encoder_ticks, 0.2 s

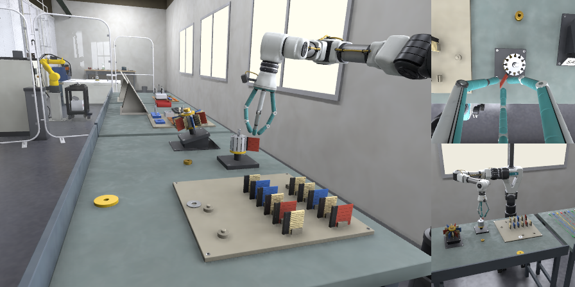R joints 125 82 -121 131 86 -83 162, 466 -392 967, 15 -2 -99, -39 -92 -4, 22, tips 0 -18 200, 15 9 199, -15 9 199. Torso joints 342. Base. Camera 809 557 1179, -20 -95 -25, -98 20 4
3467,2978,671,3542,3031,1099,3887,22,0,-18,200,15,9,199,-15,9,199,342,0,0,2048

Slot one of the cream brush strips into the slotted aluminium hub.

3452,2851,704,3510,3108,1106,3884,22,0,-18,200,15,10,199,-15,9,199,342,0,0,2048
